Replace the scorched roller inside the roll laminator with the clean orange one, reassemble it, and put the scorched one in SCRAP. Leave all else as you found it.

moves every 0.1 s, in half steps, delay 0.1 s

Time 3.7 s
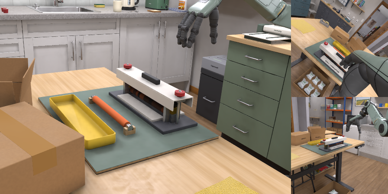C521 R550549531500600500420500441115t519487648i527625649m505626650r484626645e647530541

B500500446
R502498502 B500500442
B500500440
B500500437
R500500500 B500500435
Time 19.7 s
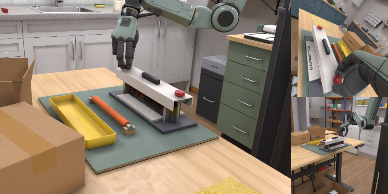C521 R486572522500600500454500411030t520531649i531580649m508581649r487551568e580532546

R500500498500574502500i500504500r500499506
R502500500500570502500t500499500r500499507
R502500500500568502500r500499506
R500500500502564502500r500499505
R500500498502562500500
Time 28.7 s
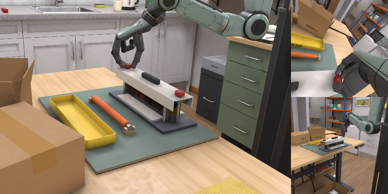C521 R487572522501600501400501497020t521536648i530576649m508576649r487552568e599535543

R498500500498438500500
R498500500498438500500
R498500500498438500500
R498500500498434500500
R498500498498430500500
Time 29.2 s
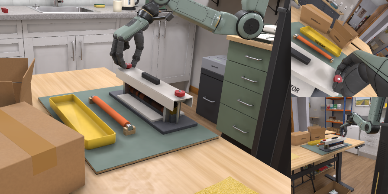C521 R487572523500600500419500442020t521536648i530576649m508576649r487552568e591535545

R498500498500426500500
R498500498500422500500
R498500498498420498500
R498500498498418498500
R498500498500416498500
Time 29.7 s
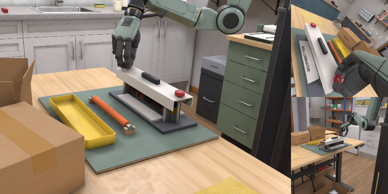C521 R487572523499600500478500402020t521536648i530576649m508576649r487552568e571529547

R498500498500418498500t499514496i500496499m500494498
R501500496498446498500t499506499i500498500m500498500
Rt500499500i499500500m500501500
R500500498500524500500i500501500
R500500498500562500500i500501500
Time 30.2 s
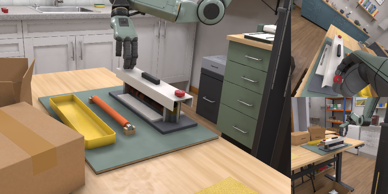C521 R486572522500600500523500403023t521534648i530576649m508577649r487552568e561525547

R502500498500580498500t500500499i500501500m500501500
R502500498500584500500t500499500i500503500m500502500
R500500500500582500500t500496500i500505500m500504500
R500500500500580500500t501497500i500503500
R500500498500576502500t501497500i500501500m500503500r500500501
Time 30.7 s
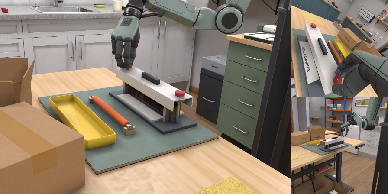C521 R486572523501600500450500413030t520531648i530581649m508580649r487552568e583533546

R502500498500572502500t500498500i500501500m500502500r500498505
R502500500500568502500i500502501m500502501r500499506
R500500500502566500500t499499501m500502501r500499506
R500500498502562500500r500499506
R500500498502560502500i500501500r500498505
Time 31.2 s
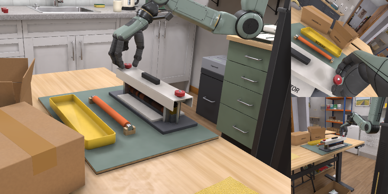C521 R487572522501600500407501463036t520528649i530583650m508584650r487551574e597535544

R500500500500560502500t499500500r500498504
R500500500500560500500
R500500500500560500500
R498500498502560500500
R500502498502562500500
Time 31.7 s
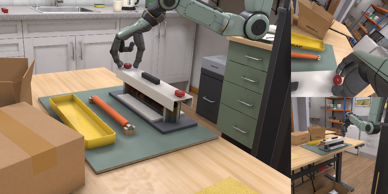C521 R487572522500600500403500526036t519528649i530584650m508584650r487548579e598535542

R500502500500566500500
R500500500500570498500t500502500i500499500m500499500
R498500498500574498500t500506500i500496500m500495500
R498500498500580498500i500495500
R498500500500582498500t500506500i500495500m500495500
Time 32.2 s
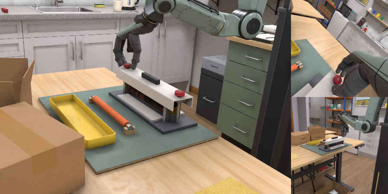C521 R487572522499600500442500582028t519533649i530581650m508580650r487548579e585533535

R500500500500580498500i500495500m500496500
R500500500500554498500t501504499i500499500m500499500
Rt502510497i500498499m500497498r500500497
R500500502500504498500t501503499i500499500m500499500r500500501
Rt501504499m500498500r500500501
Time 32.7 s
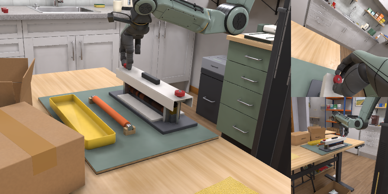C521 R487572522499600500479499598023t519535649i530577649m508577649r487548578e574529529

Rt502511498i500496500m500496499r500500499
R500500500498498498500t502518495i499493498m499492497r500500496
R500500500498470500500
R500500502500436500500t501514496i499495498m500495498r500500496
R500498502500420500500t501511497i500497499r500500497
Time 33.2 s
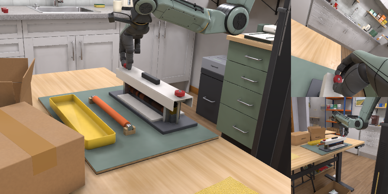C521 R487572522500600500464500593021t519536649i530575650m508576650r487548576e580532532

R500500502500418500500r500500497
R500500502500422502500r500501497
R500500500498426502500t500511497m499496499r500501497
R498500500498430502500
R498498500500434502500t500512497i499496499r500501497
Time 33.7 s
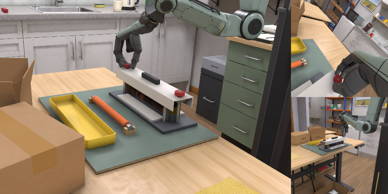C521 R487572522500600500408500538021t520535649i531576650m508576650r487549570e596535541

R500498500500438502500
R498500500498440500500
R498500500498440500500t499511497r500502499
R498500500500440502500
R498500500500440502500
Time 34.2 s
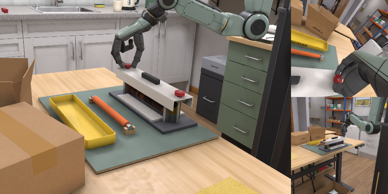C521 R487572522500600500401500486021t519535649i530576650m507576650r487551568e598535544

R498500500500440500500t499510498
R498500500498438498500i500497499
R498500500498436498500m501497499
R498500500500432500500t500509498
R500500500500426500500t499508498i500498500m500498499
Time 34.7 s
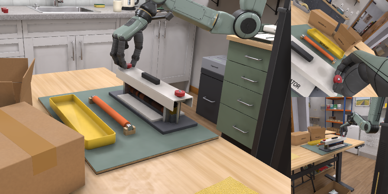C521 R487572522499600500426500432022t519535649i531575649m508576650r487552567e588534545

R500500498500422498500t499507498i500499500m500499499
R498500498500420498500r500499501
R498500498500418498500t499506498r500499502
R500500498501418496500t500508498
R500500498501418496500t500509498i499497499m500497499
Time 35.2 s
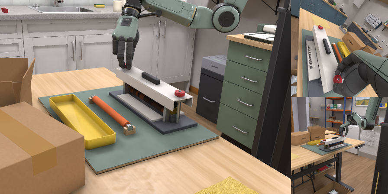C521 R487572523498600500493500400022t518535648i531576650m508577649r487551569e567528547

R500500498500442498500t500504500i500499500m500498500r500500499
R500498498500476498500t500499500i500501500m500501500
R502498500500520498500
R502500500500560498500t499499500i500501500
R502502500500578498500i500501500m500501500
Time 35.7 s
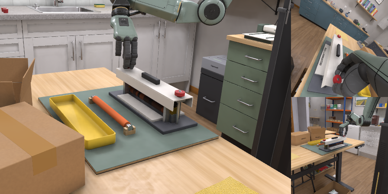C521 R486572523499600500512500401025t519533649i531577650m508578650r487551568e565527547

R502500498500582498500t500498500i500502500m500502500
R502500498500582500500t500495500i500507500m500506500r500500502
R500502500500580500500r500498506
R500502500500576500500t501497500r500499506
R502500498502572502500i500501500r500499507
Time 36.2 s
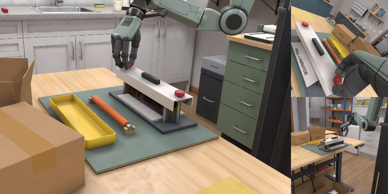C521 R486572522501600499434500425036t519528649i531584650m508583650r487549573e586534545

R502500500502570502500m500501500r500499506
R500502500502566500500
R500502498502562500500
R500502498500560500500r500500501
R500500500500558500500
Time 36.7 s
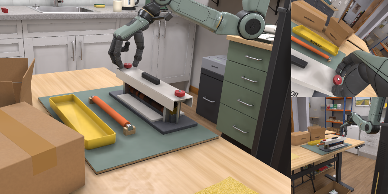C521 R487572522500600499402500478037t519528649i531584650m508584650r487548579e598535544

R500500500502558500500
R500500500502560500500
R500500500502560500500
R500500498500562500500
R500502498500564500500
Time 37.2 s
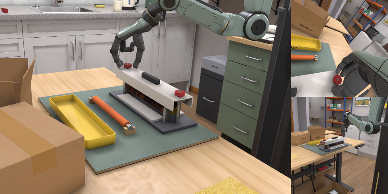C521 R487572523500600500405500530037t519528649i531584650m508584650r487549580e596535541

R500502500500566500500t500501500
R500500500500572498500t500505500i500496500m500497500
R500500500500578498500t500506500i500495500m500495500
R498500498500582498500t500505500i500495500
R498500498500582498500t500504500i500495500m500495500
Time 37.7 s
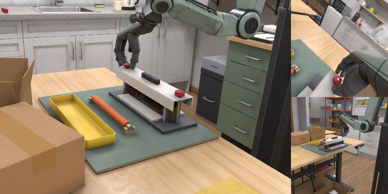C521 R487572523499600499453500588028t519533649i531579650m508580650r487549580e582532533

R500500500500562498500t501501499i500499500m499500500
R500500502501528496500t501506498i499498499m500499499r500500499
R500500502t502513496i499496498m500497498r500500496
Rt502519495i499493498m500493497
Rr500500496
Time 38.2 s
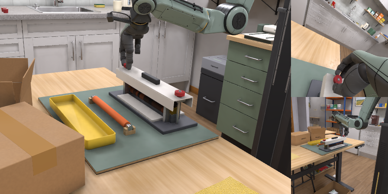C521 R487572522500600500479500598022t519535648i530576649m508577648r487549576e574529529

R500500502500476500500r500500497
R500500502500442500500t501517495i499494498m500494498r500500497
R501498504500422500500t502518495i499493498r500500497
R501500504500416500500r500501497
R500500502500420500500t501518495r500501497
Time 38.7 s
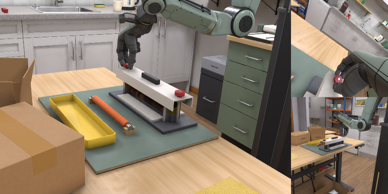C521 R487572522500600500439500580021t520536648i530575649m508576648r487549572e587534536

R500500502500424500500
R500500502498428502500r500501497
R500500502498434502500
R500500502500436502500
R498500502500438502500r499502499
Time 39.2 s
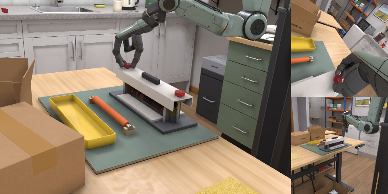C521 R487572522500600500403500524020t520536648i530575649m508576648r487550568e598535542

R498500502500440500500
R498500502500440500500
R498500502498438502500
R498500502498438502500
R498500500500436500500
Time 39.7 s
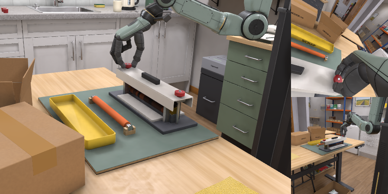C521 R487572522500600500406500467020t520536648i530575649m508576648r486552567e596535544

R498500500500434500500
R498500500498430500500
R498500500498426500500
R498500500500422500500
R498500500500420500500
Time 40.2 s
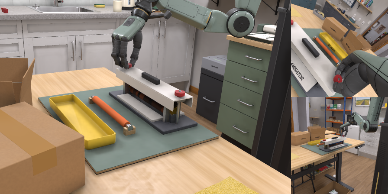C521 R487572523500600501446500416020t520536648i530575649m508577648r486552567e581533546

R498500498498416500500
R498500498498414498500
R498500498500416498500
R498500498498436500500t500509498i500497499m500497499
R500500498498468500500t500499500i500499500m500499500
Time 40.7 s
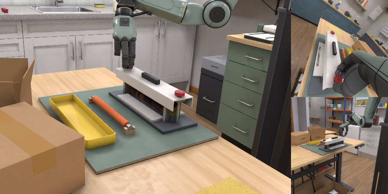C521 R486572523500600501519501402020t520536648i530575649m508576648r486552567e560525547

R500500498500510500500i500501500m500501500
R500500498500552500500
R500500498498576500500t500500499i500501500m500502500
R502500500498582500500i500502500
R500500500500582502500t500495500i500505500m500505500r500500501
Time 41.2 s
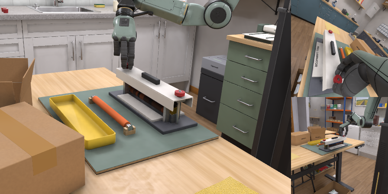C521 R487572522501600500484500401025t519533648i531577649m508578648r486552567e573530547

R500500498500582502500t500494501i500507501m500505501r500498505
R500498498500580502500i500505501r501497508
R500498500500574502500t500498500r501497508
R500500500502570502500r500499506
R500500500502566502500r500499505
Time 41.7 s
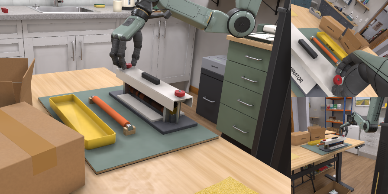C521 R487572522501600500417501444036t519528648i531584650m508583649r487549576e592535544

R500500500500562502500m500501500
R500500498500560502500
R500500498502560500500
R500500500502558500500
R500500500500558500500
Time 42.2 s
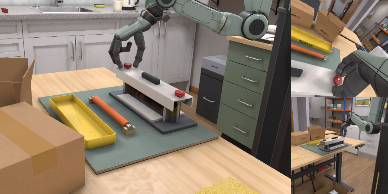C521 R487572523500600500400500499037t519528648i531584650m508584649r487548579e599535543

R500500498500560500500
R498500498500562500500
R498500500500564500500
R500500500500568500500
R500500500500572498500t500503501i500496500m500497501
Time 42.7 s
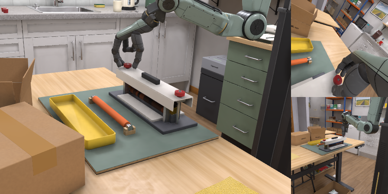C521 R487572522499600499418500557037t519528648i531584650m508584649r487548579e593535539

R500500500500578498500t500504501i500494500m500496501
R498500498500582498500t500505500m500495500
R498500498500582498500t500506500i500496500m500494500
R500500500500562498500t500506499i500497499m500497499
R500500500500530498500t501511497i499495498m499496498r500501497
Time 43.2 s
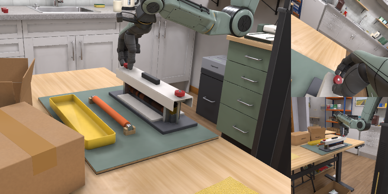C521 R486572522499600500476500597024t519534649i531577650m508577650r487548579e576530530

Rt502516495i499493498m499494497r500500496
R502500502500500498500t502516495
Rt502516495i499494498m500493497r500500497
R500500502500480498500t502518495i499492498m500492497r500500497
R500500502500446498500r500500497
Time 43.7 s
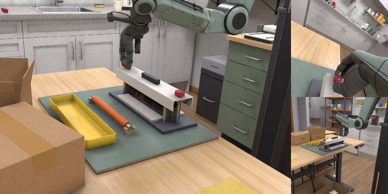C521 R486572522499600500477500597020t519536648i530575649m508576649r487549575e576530530

R502498502498424500500r500501497
R502500502498416500500i499493498r500501497
R500500502500418500500t501517495m500494498r500501497
R500500502500426502500t500516496i499494498r500501497
R500500502500430502500t500515496m500495498
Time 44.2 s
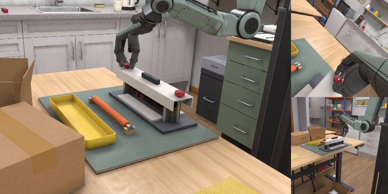C521 R487572522501600500419500559020t520536648i531574649m508576649r487550570e593535539

R500500502500432502500t500514496r500501498
R500500502498436502500i499495499m500496499r500502499
R500500502498438500500t500512497i499496499
R500500502500440500500
R498500502500440502500t499511497
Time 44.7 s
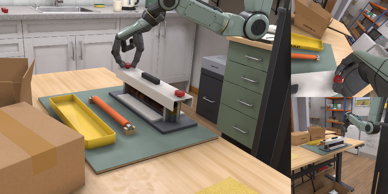C521 R487572522500600500400500501021t520536648i531575650m509576649r486552568e599535543

R498500500498440502500
R498500500498438500500t499510498m499497499
R498500502500438500500
R498500502500436500500i500496499
R498500502498432500500t499509497i500497499m500497499
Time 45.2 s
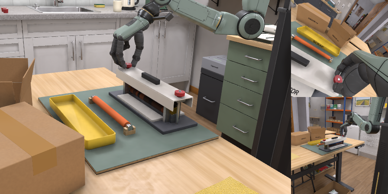C521 R487572522500600501416500446021t519535649i530575649m508576649r486552568e592535544

R498500502498426498500t499509498
R498502500500420498500t499508498m500498499
R498500500500416500500t499509498m500497499
R498500500498416500500t500511497i499496499m500496499
R498500500498416498500t500512497
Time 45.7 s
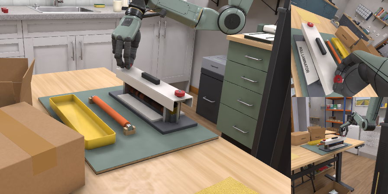C521 R487572523499600501474501403021t519535649i531575649m508577649r486552568e572530547

R498500500500416498500
R498500498498434498500t500506498i500498499m500498499
R498500498498468498500t500499500i500499500m500499500
R498500498500512500500i500501500m500501500
R500500498500552500500t499499500
